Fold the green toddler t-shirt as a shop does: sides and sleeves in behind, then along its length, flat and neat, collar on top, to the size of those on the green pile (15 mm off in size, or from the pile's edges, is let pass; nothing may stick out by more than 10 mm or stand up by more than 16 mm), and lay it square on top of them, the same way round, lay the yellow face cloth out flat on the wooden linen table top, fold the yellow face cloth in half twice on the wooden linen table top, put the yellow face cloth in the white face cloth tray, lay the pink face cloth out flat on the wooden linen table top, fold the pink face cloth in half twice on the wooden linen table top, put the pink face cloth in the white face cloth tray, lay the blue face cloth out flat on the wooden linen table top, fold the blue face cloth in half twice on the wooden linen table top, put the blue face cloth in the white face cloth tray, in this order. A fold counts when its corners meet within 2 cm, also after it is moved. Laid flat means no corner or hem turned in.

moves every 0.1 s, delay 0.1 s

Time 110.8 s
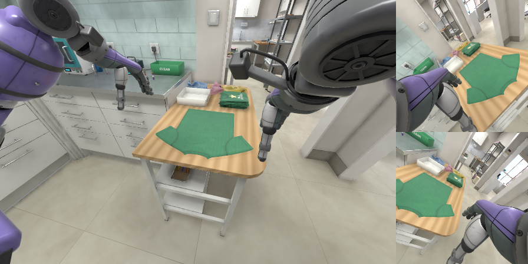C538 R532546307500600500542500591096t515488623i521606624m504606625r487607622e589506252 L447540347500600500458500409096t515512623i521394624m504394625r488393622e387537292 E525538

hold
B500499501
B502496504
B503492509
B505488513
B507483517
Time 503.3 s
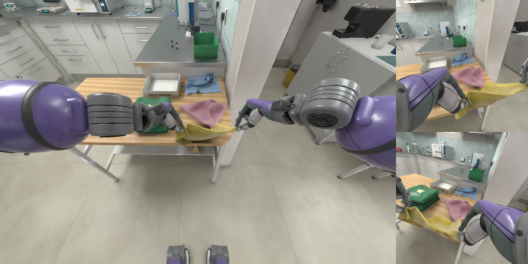C551 R528581322459591497493500600000t515539623i516556624m507545563r490543556e611550256 L480581321547588504508500400000t516461623i516444625m507455563r489457555e386531277 E500552

R497518513 L503491508
R497517514500499500500 L502492508
R497517513500499500500 L502492508
R497517513500499500500 L502491508
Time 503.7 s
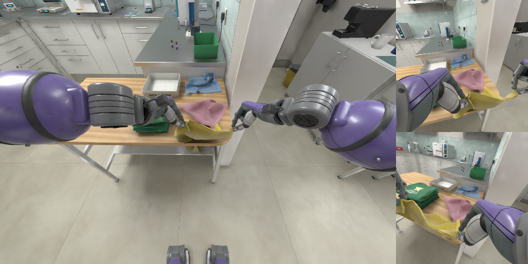C551 R527588327459591496491500600000t515539623i516556624m507545563r490543556e609553258 L481578324547588504508500400000t516461623i516444625m507455563r489457555e387530278 E500552

R497517513 L503491508
R498515512501499499500 L502492507
R498510508t501503499 L501495504
Rt501502499i500497499m500500501r500499501
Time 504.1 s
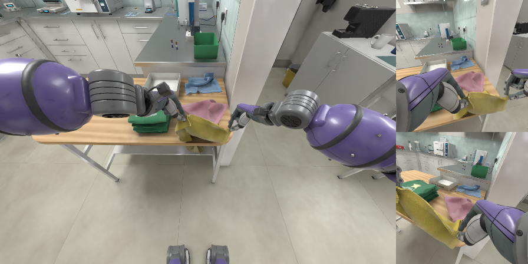C551 R526594332460591496490500599000t515539623i516556624m507545563r490543556e606557260 L482575327547588504508500400000t516461623i516444625m507455563r489457555e388528279 E500552

R500500500500500500500t501500500i500499500m500500502r500499503
Rt501496501i500503501m499500504r500498506 L500500500
Rt500491501i499508501m499499508r500498508
Rt500491501i499508501m500499505
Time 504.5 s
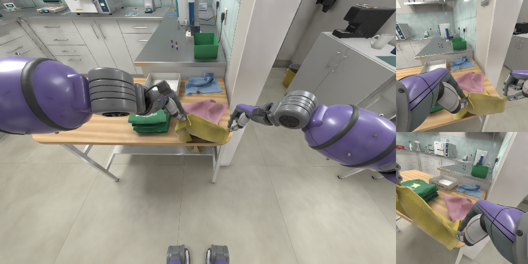C551 R526594332460592496490500599001t515535624i516559625m506544568r490541563e605558261 L482574327547588504508500400000t516461623i516444625m507455563r489457555e388528279 E500552

hold
Rm500500502
hold
R500500501t500499500i500501500m500500502
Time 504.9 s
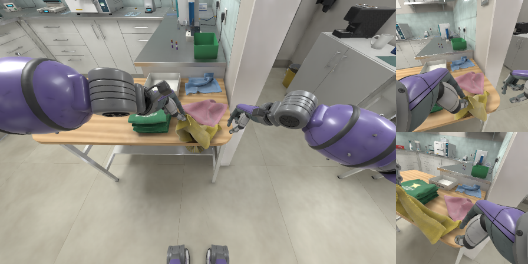C551 R526594332460592496490500599009t515530624i515564626m506544572r490540566e605558261 L482574327547588504508500400000t516461623i516444625m507455563r489457555e388528279 E500552

R503497504m500500502
R505493507t500499500i500501500
R507490509
R506492510t500501500
